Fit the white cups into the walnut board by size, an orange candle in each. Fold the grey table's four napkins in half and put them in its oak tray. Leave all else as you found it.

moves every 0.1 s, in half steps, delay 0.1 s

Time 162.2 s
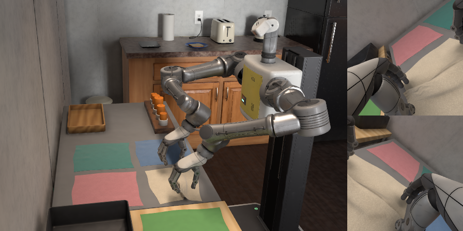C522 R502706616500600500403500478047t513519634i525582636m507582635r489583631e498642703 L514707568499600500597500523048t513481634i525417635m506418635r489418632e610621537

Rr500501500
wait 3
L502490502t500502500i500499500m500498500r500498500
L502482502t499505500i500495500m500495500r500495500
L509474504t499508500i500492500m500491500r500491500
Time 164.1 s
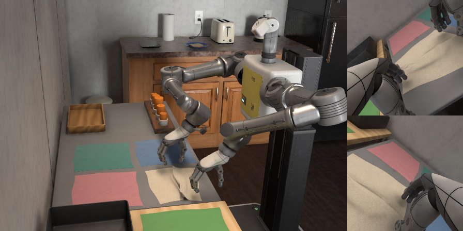C522 R502706616500600500403500478050t513518634i525584635m507584635r489584631e498642703 L536707572504600501597496523079t511496634i525402636m506401635r489401632e624612540

hold
hold
hold
L500500502
L500504502
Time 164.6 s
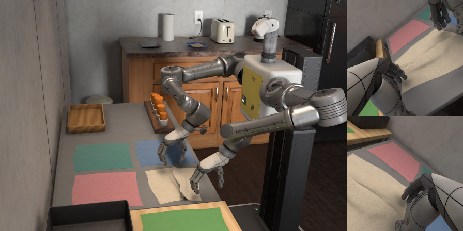C522 R502706616500600500403500478050t513518634i525584635m507584635r489584631e498642703 L536708572504600501597495523079t511496634i525402636m506401635r489401632e624613540

L502510502500500498500
L503514504
L503514504
L503514504
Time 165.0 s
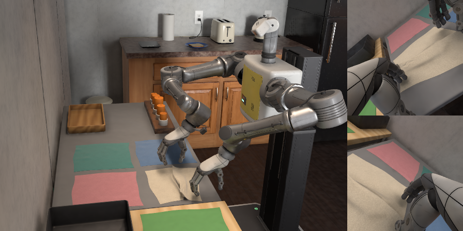C522 R502706616500600500403500478050t513518634i525584635m507584635r489584631e498642703 L536711572505600501597495523079t511496634i525402636m506401635r489401632e623614539

L502516502
L502516502
L502512502
L503506504
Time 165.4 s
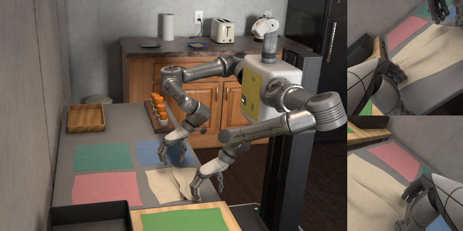C522 R502706616500600500403500478050t513518634i525584635m507584635r489584631e498642703 L536714572505600501597494523079t511496634i525402636m506401635r489401632e621616539

hold
L505500503
L505500505
L507500505m501502501
